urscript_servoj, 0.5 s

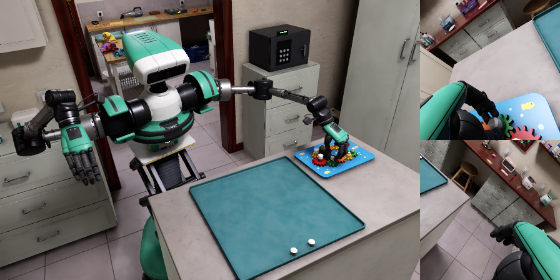R joints 105 100 -51 126 -84 95 -149, 359 -381 1148, 0 -1 -100, 100 -8 0, 96, tips 15 -12 123, 21 106 124, 4 106 125, -13 107 122, -28 104 102. L joints 70 72 -53 83 68 -62 19, 597 480 930, 0 0 -100, -99 -17 0, 13, tips 16 -32 125, 24 -60 125, 6 -60 125, -10 -42 58, -22 -41 52. Torso joints 212. Base. Camera 1177 -467 1665, -72 45 -52, 57 82 -7
servoj([1.8262, 1.7489, -0.8862, 2.1969, -1.4609, 1.6567, -2.5962]) # right
rq_move(0) # right
set_thumb([0.015, -0.012, 0.123]) # right
set_index([0.021, 0.106, 0.124]) # right
set_middle([0.004, 0.106, 0.125]) # right
set_ring([-0.013, 0.107, 0.122]) # right
set_little([-0.028, 0.104, 0.102]) # right
servoj([1.2234, 1.2543, -0.9290, 1.4505, 1.1917, -1.0832, 0.3389]) # left
rq_move(220) # left
set_thumb([0.016, -0.032, 0.125]) # left
set_index([0.024, -0.060, 0.125]) # left
set_middle([0.006, -0.060, 0.125]) # left
set_ring([-0.010, -0.042, 0.058]) # left
set_little([-0.022, -0.041, 0.052]) # left
set_torso([0.212])
set_base([0.000, 0.000, 0.0000])

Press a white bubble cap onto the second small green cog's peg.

servoj([1.2119, 1.2573, -0.9312, 1.4532, 1.1907, -1.0701, 0.3428]) # left
rq_move(255) # left
set_thumb([0.017, -0.055, 0.116]) # left
set_index([0.022, -0.049, 0.121]) # left
set_middle([0.006, -0.050, 0.120]) # left
set_ring([-0.010, -0.041, 0.057]) # left
set_little([-0.021, -0.041, 0.052]) # left
